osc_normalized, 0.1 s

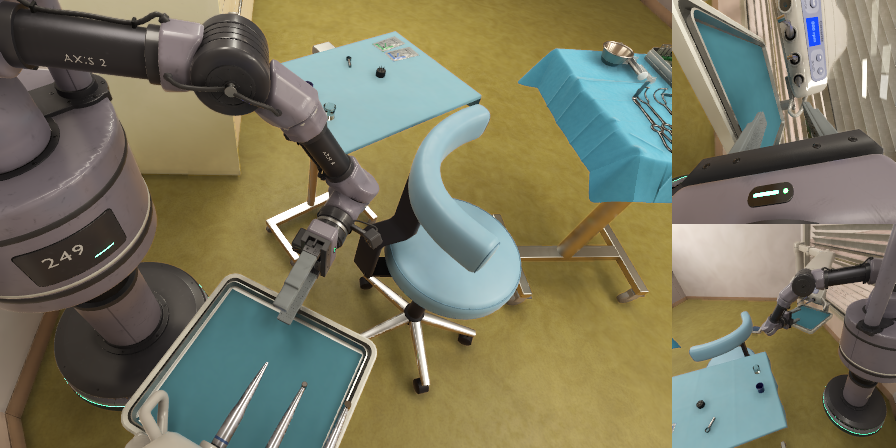R 450 185 74, 33 -93 -14, 5 -13 99, 63. Camera 653 9 665, -36 48 -80, 70 70 11

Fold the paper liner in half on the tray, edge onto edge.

[-0.003, -0.002, -0.011, 0.114, 0.042, 0.003, -0.06]
